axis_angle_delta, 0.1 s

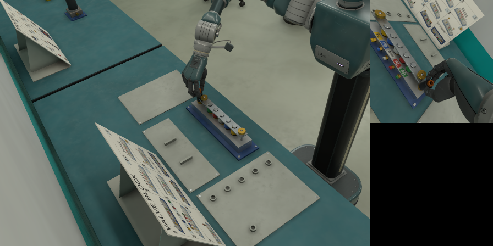R 453 -272 894, 0 0 -100, 90 43 0, 17, tips 15 29 124, 24 61 126, 6 61 125, -10 40 63, -21 39 57. Base. Camera 957 577 1733, -31 -63 -71, -84 54 -11

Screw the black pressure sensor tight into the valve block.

position: 0.0 0.0 -0.1; rotation: -0.03 0.04 -1.00 4.5; gripper: 0.2; thumb: 0.2 1.7 -0.5; index: -0.2 -1.0 -0.4; middle: 0.0 -0.7 -0.4; ring: 0.0 0.0 -0.3; little: 0.1 0.0 -0.2
base: 0.0 0.0 0.0
